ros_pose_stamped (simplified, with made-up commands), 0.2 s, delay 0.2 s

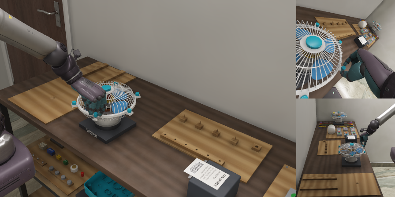R 387 -92 147, 0 1 -100, 46 -89 -1, 6, tips 15 32 124, 16 63 125, 7 45 63, -10 43 55, -22 42 51. Base. Camera -213 -782 751, 68 52 -52, 63 -78 3
pose: {position: {x: 0.3866, y: -0.0920, z: 0.1475}, orientation: {x: -0.972, y: -0.236, z: 0.000, w: 0.003}}
gripper: {position: 0.0063}
thumb: {thumb_x: 0.0152, thumb_y: 0.0324, thumb_z: 0.1242}
index: {index_x: 0.0157, index_y: 0.0629, index_z: 0.1253}
middle: {middle_x: 0.0070, middle_y: 0.0446, middle_z: 0.0632}
ring: {ring_x: -0.0102, ring_y: 0.0432, ring_z: 0.0555}
little: {little_x: -0.0220, little_y: 0.0422, little_z: 0.0508}
base: {forward: 0.0000, left: 0.0000, turn_left: 0.000}

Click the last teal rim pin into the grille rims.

pose: {position: {x: 0.3869, y: -0.0925, z: 0.1636}, orientation: {x: -0.971, y: -0.235, z: -0.011, w: -0.050}}
gripper: {position: 0.0072}
thumb: {thumb_x: 0.0152, thumb_y: 0.0309, thumb_z: 0.1242}
index: {index_x: 0.0147, index_y: 0.0629, index_z: 0.1253}
middle: {middle_x: 0.0060, middle_y: 0.0431, middle_z: 0.0724}
ring: {ring_x: -0.0101, ring_y: 0.0392, ring_z: 0.0629}
little: {little_x: -0.0212, little_y: 0.0396, little_z: 0.0574}
